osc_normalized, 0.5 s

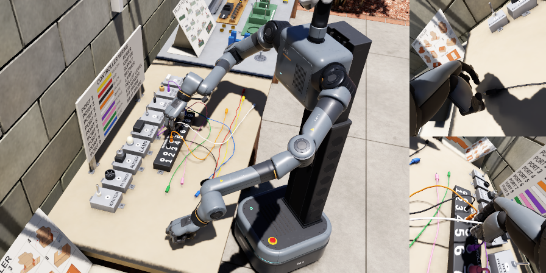R 572 -185 83, 7 0 -100, 93 35 7, 3, tips 17 34 123, 24 55 125, 6 54 125, -14 43 56. L 748 336 33, 1 -1 -100, -95 31 -2, 10, tips 17 -27 108, 26 -64 109, 6 -44 74, -13 -40 66. Base. Camera 1090 1214 1361, -32 -67 -66, -91 41 3

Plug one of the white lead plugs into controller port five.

[0.000, -0.001, -0.030, 0.017, 0.007, 0.000, 1.00, 0.000, 0.000, 0.000, 0.000, 0.000, 0.000, 0.000, 0.000, 0.000, 0.000, 0.000, 0.000, -0.039, -0.041, -0.100, 0.000, -0.001, -0.014, 0.79, 0.000, 0.000, 0.000, 0.000, 0.000, 0.000, 0.000, 0.000, 0.000, 0.000, 0.000, 0.000, 0.000, 0.000, 0.000]
